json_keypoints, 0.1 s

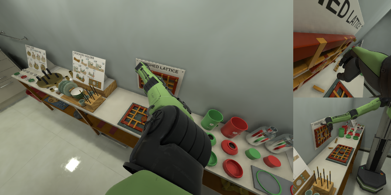R 273 -704 263, -16 -3 -99, -93 -34 16, 23, tips 15 28 124, 24 66 126, 6 66 125, -10 40 66. Base. Head -65 48. Camera 83 -72 863, 28 -61 -74, -91 -42 0
{"arm": {"points": [292.3, -700.8, 381.4, 293.2, -697.0, 259.5, 253.1, -711.5, 266.4], "thumb": [14.9, 27.8, 124.1], "index": [23.6, 65.9, 125.6], "middle": [6.3, 66.1, 125.0], "ring": [-10.1, 40.2, 66.2]}, "base": [0.0, 0.0, 0.000], "head": [-1.134, 0.837]}

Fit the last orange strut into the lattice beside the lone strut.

{"arm": {"points": [292.8, -700.4, 364.3, 293.4, -696.5, 242.5, 253.5, -711.0, 249.4], "thumb": [15.0, 27.6, 124.2], "index": [24.1, 65.3, 125.0], "middle": [6.3, 66.2, 125.0], "ring": [-10.1, 40.2, 66.3]}, "base": [-0.1, 0.0, 0.000], "head": [-1.131, 0.838]}
